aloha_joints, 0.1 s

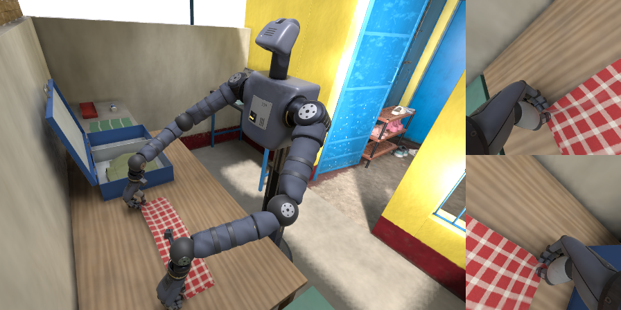R joints 53 20 -67 53 51 -64 30, 610 -175 27, -41 0 -91, 91 2 -41, 6, tips 15 36 124, 21 57 125, 4 58 126, -13 57 122, -28 59 109. L joints 44 27 -46 54 44 -68 17, 602 286 27, -41 -1 -91, -91 -2 41, 6, tips 15 -36 124, 21 -56 125, 4 -57 125, -13 -58 122, -28 -59 110. Torso joints 821. Base. Camera 714 687 806, -49 -70 -52, -84 53 7
[0.767, 0.475, -0.797, 0.947, 0.763, -1.179, 0.292, 0.06, 0.015, -0.036, 0.124, 0.021, -0.056, 0.125, 0.004, -0.057, 0.125, -0.013, -0.058, 0.122, -0.028, -0.059, 0.110, 0.920, 0.355, -1.165, 0.920, 0.884, -1.120, 0.532, 0.06, 0.015, 0.036, 0.124, 0.021, 0.057, 0.125, 0.004, 0.058, 0.126, -0.013, 0.057, 0.122, -0.028, 0.059, 0.109, 0.821, 0.000, 0.000, 0.000]

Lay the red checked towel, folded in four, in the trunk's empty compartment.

[0.772, 0.472, -0.797, 0.940, 0.764, -1.180, 0.290, 0.13, 0.015, -0.032, 0.125, 0.021, -0.060, 0.126, 0.004, -0.061, 0.125, -0.013, -0.060, 0.122, -0.027, -0.062, 0.110, 0.922, 0.353, -1.164, 0.913, 0.886, -1.120, 0.527, 0.13, 0.015, 0.033, 0.124, 0.022, 0.060, 0.125, 0.004, 0.061, 0.125, -0.013, 0.060, 0.122, -0.028, 0.062, 0.109, 0.821, 0.000, 0.000, 0.000]
